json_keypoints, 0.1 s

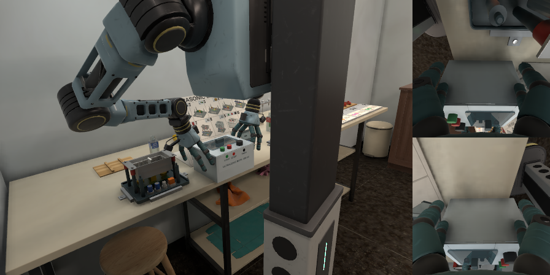R 269 -307 75, 6 33 -94, -98 20 0, 109, tips 18 -63 132, 19 63 131, -19 63 131, -19 -63 131. L 316 -70 76, -7 -33 -94, 98 -20 0, 109, tips 19 63 131, 19 -63 131, -19 -63 131, -19 63 131. Base. Camera -298 525 453, 65 -69 -32, -74 -67 -7
{"right": {"points": [261.0, -346.3, 188.2, 332.1, -319.7, 75.0, 205.3, -294.0, 75.3], "thumb": [18.3, -62.8, 131.5], "index": [18.6, 62.8, 131.1], "middle": [-18.6, 63.0, 131.2], "ring": [-18.6, -63.4, 131.2]}, "left": {"points": [324.3, -30.1, 188.9, 379.4, -82.8, 76.0, 252.6, -57.1, 76.2], "thumb": [18.6, 63.0, 131.1], "index": [18.6, -62.6, 131.5], "middle": [-18.6, -63.1, 131.3], "ring": [-18.6, 63.3, 131.3]}, "base": [0.0, 0.0, 0.000]}

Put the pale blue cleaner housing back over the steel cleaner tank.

{"right": {"points": [261.5, -341.8, 193.3, 333.0, -314.5, 80.3, 205.4, -289.1, 80.6], "thumb": [18.3, -63.1, 131.4], "index": [18.6, 63.5, 131.2], "middle": [-18.6, 63.4, 131.1], "ring": [-18.6, -63.1, 131.4]}, "left": {"points": [323.0, -34.2, 194.2, 378.0, -87.7, 81.5, 251.3, -61.8, 81.6], "middle": [-18.6, -62.6, 131.5]}, "base": [0.1, 0.0, 0.000]}
